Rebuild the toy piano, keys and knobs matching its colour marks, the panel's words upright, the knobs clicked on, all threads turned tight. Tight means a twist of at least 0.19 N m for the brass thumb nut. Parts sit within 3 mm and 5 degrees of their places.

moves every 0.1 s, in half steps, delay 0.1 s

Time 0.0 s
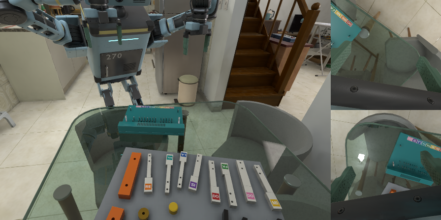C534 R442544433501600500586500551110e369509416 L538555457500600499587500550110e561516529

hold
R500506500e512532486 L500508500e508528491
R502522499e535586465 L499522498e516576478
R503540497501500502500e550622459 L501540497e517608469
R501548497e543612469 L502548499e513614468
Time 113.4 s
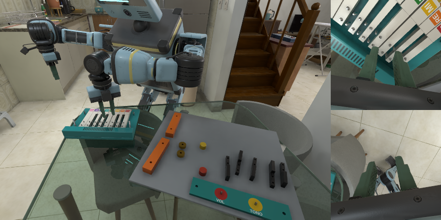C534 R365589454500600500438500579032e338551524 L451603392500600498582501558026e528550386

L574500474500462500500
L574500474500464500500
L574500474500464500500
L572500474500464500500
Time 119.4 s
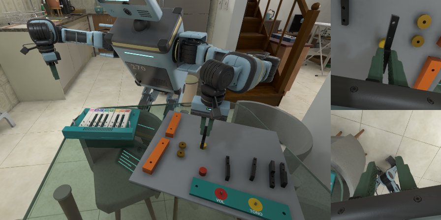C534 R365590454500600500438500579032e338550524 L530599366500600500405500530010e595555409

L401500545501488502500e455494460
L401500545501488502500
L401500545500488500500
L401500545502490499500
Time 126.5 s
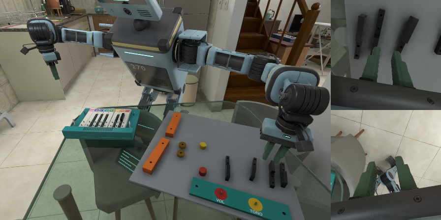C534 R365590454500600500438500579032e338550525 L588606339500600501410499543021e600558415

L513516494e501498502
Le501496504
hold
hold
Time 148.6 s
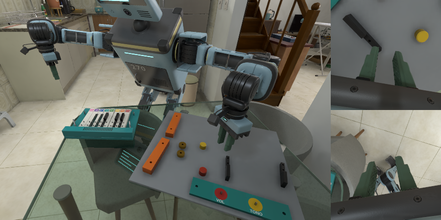C534 R365590454500600500438500579032e338551524 L556603350500600500459500591026e600556414

L576498469500464500500
L575498467497464499500
L575500467497464499500
L576502469500464500500
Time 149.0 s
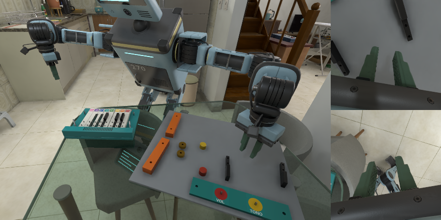C534 R365590454500600500438500579032e338551524 L573603343500600500435500576026e600557415

L574502469500464500500
L570504471499466498500
L567510472499468498500
L553518476499474498500
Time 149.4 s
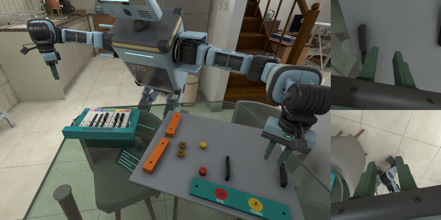C534 R365590454500600500438500579032e338551524 L589604336500600500417500556026e597557412

L535524484499484498500
L518522492500492500500
hold
hold
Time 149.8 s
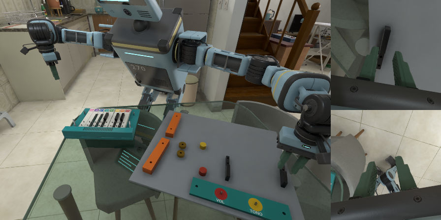C534 R365590454500600500438500579032e338551524 L596608333500600501411499546026e596558410

hold
L500500500
L500508500
L501522497
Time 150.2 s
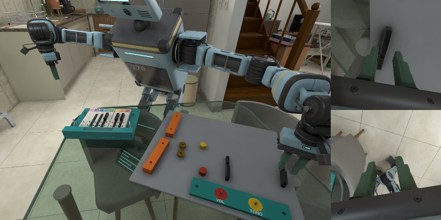C534 R365590454500600500438500579032e338551524 L596609333500600500412500547026e596558410

L503530497
L502530499
L500520500
hold
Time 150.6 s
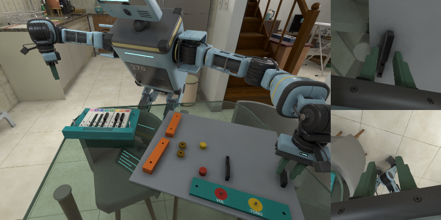C534 R365590454500600500438500579032e338551524 L596615333500600501412500547026e596560410

L500502500
L500500500498500501482
hold
hold
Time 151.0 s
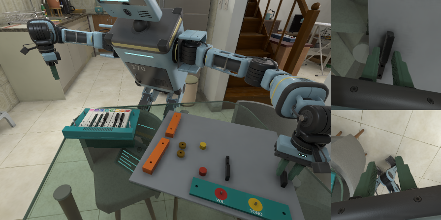C534 R365590454500600500438500579032e338551524 L596615333500600500412500547010e596560410

hold
hold
L500500500500500500497
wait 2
L500482500e500490500
L498460501500502500500e501484502
L483438506500508500500e504482505
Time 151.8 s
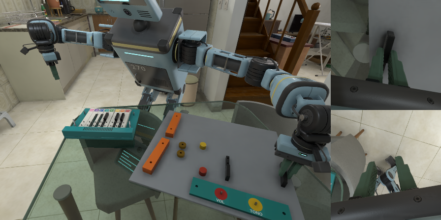C534 R365589453500600500438500579032e338550524 L596612333500600500412500547010e596558410

L466432513502516499500e506480506
L444446522502524499500
L426470531500532500500
L420488532500538500500
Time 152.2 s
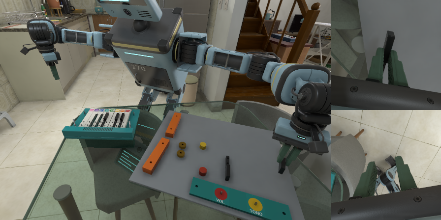C534 R365590454500600500438500579032e338551524 L587600336500600500419500559010e599555413

L420498532501538502500
L418502533501538502500
L416502534501538502500
L418500533502538499500
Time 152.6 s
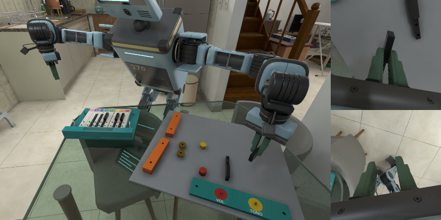C534 R365590454500600500438500579032e338551524 L569599344500600499440500580010e600556414

L418500533502536499500
L418500533501536502500
L418500533501538502500
L418500533501538502500e484496482
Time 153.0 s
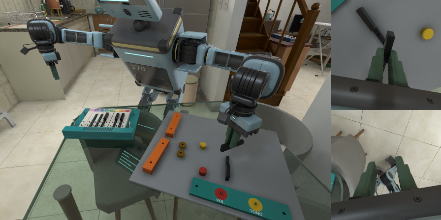C534 R365590454500600500438500579032e338551524 L551599352500600500465500594010e597556412

L418500533501538502500e481490479
L418500533500536500500
L420500532500536500500
L419500531501538502500
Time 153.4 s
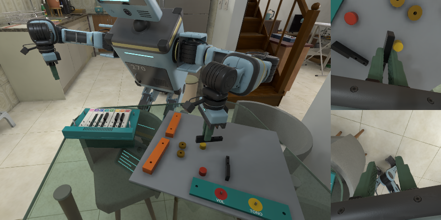C534 R365590454500600500438500579032e338551524 L531599360500600500496500600010e592555406

L419500531501538502500
L418500533500538500500
L418500533500536500500
L418500533501536502500
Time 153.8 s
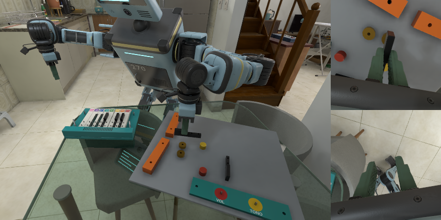C534 R365590454500600500438500579032e338551524 L515599366500600500522500598010e583555399

L418500533501538502500e445492467
L418500533500538500500
L420500532500536500500
L420502532500536500500
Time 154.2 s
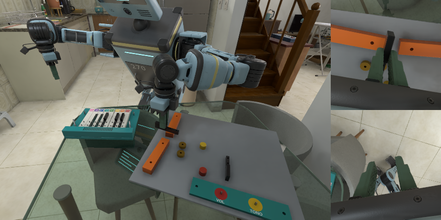C534 R365590454500600500438500579032e338550524 L495599375500600500551500586010e570554392

L419498531501538502500
L418498531501538502500e431496476
L418500533500536500500e428492479
L418500533500536500500e423494483
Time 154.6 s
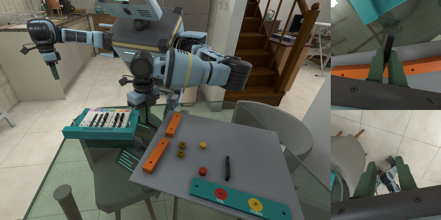C534 R365590454500600500438500579032e338551524 L477599382500600500573500568010e554553387

L420500532500538500500
L420502532500538500500
L418500533501538502500
L418500533501536502500
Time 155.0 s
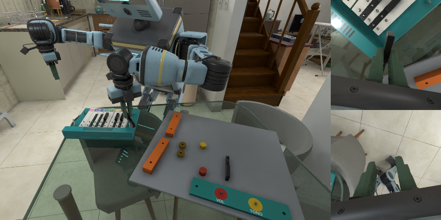C534 R365590454500600500438500579032e338551524 L459599390500600500590500544010e536553385

L418500533501536502500
L420502532498536501500
L423504529498536501500
L427510528500534500500
